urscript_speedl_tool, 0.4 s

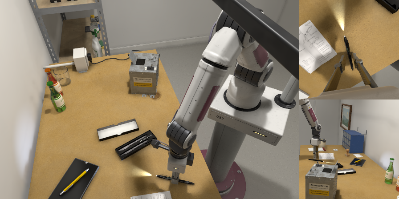R 86 830 406, 0 100 0, 25 0 97, 26. Camera 1629, -1 71 71, 100 2 0

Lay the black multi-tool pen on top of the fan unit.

speedl(in_tool([0.000, 0.000, 0.035, 0.00, 0.00, 0.00]), a=5)
rq_move(209)
